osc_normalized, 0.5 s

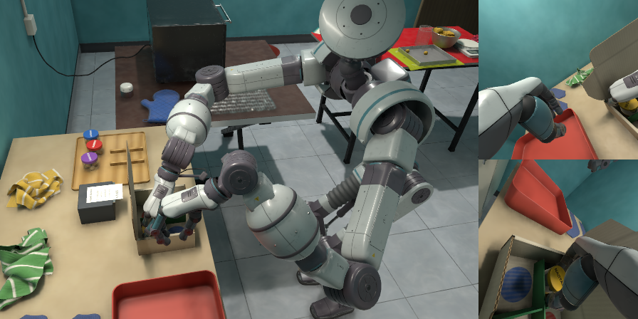R 817 174 56, 26 -14 -96, 51 86 1, 42, tips 22 16 153, 21 102 155, 9 54 79. L 761 392 246, 17 1 -99, -99 0 -17, 22, tips 22 -37 153, 30 -79 154, 6 -80 155. Base. Camera 803 1108 1047, -21 -76 -62, -97 22 5

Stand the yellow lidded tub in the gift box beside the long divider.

[-0.002, -0.024, 0.232, 0.000, 0.000, 0.000, 0.30, 0.000, 0.000, 0.000, 0.006, -0.007, 0.000, 0.000, -0.003, 0.027, 0.000, 0.000, 0.000, 0.000, 0.000, 0.000, 0.64, 0.000, 0.000, 0.000, 0.000, 0.000, 0.000, 0.000, 0.000, 0.000, 0.000, 0.000, 0.000]
